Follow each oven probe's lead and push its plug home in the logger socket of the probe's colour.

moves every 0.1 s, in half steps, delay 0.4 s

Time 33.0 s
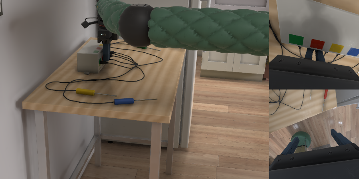C522 R569572692500600500530500595110e688542724 L478633649500600500517500598011e509566526

L503496497
hold
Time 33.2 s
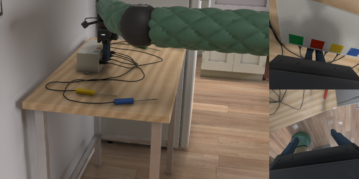C522 R569572692500600500530500595110e688541724 L477633649500600499517501598030e510566527

hold
hold
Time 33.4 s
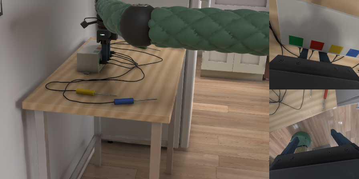C522 R568572692500600500530500595110e688541724 L477633649500600500517501598032e510566527

L506482498e507496515
L513464497e505484509
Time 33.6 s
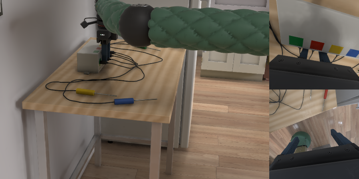C522 R569572692500600500530500595110e688541724 L477633649499600500517500598032e510566527

L523442497e504476507
Re493498501 L532430498500500500540e502474506
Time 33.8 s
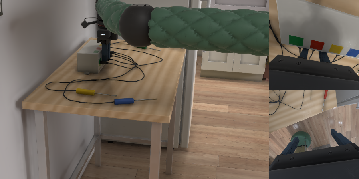C522 R569572692500600500530500595110e688541724 L477633649499600500517500598032e510566527

L543420499502500499540e502468509
L551422500500500500540e504472505
